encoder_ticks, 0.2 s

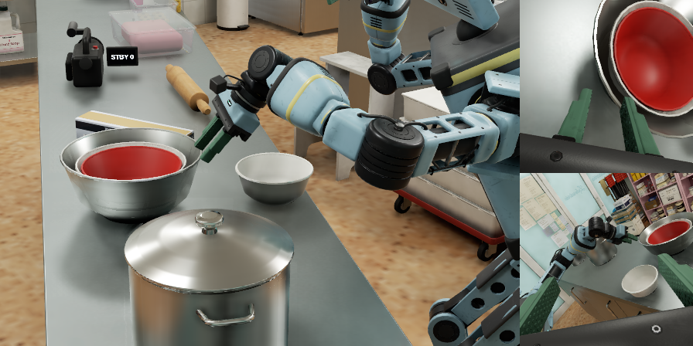R joints 82 40 4 132 -77 72 27, 386 -168 371, 35 94 -7, 88 -35 -32, 110. L joints 126 56 -82 101 -115 82 77, 628 338 164, 60 12 -79, 46 -86 22, 33. Torso joints 391. Camera 280 1851 797, 14 -90 -40, -99 -16 1
2981,2505,2090,3548,1169,2870,2353,110,3477,2681,1118,3202,742,2984,2929,33,391

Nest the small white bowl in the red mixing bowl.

2985,2506,2089,3547,1168,2870,2355,110,3498,2726,1123,3301,826,3016,2978,33,390
